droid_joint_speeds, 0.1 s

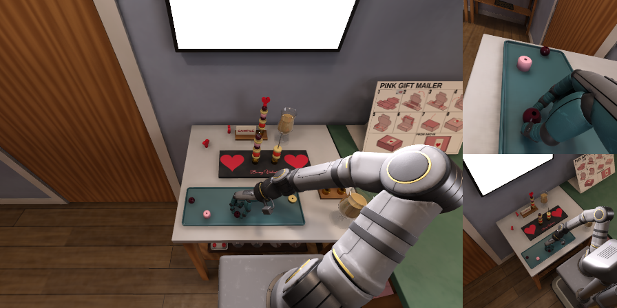R joints 55 45 54 133 23 23 -79, 326 132 18, -35 23 -91, 54 84 0, 10, tips 13 24 104, 13 55 105, 6 37 57. Torso joints 548. Base. Head -1 50. Camera 17 158 697, 65 -1 -76, -1 -100 0

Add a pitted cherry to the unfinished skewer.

[0.13, -0.22, 0.16, 0.04, 0.06, 0.17, 0.07, 1.00, 0.000, 0.000, 0.000, 0.000, 0.000, 0.000, 0.000, 0.000, -0.012, 0.000, 0.000, 0.000, 0.00, 0.00, 0.00]
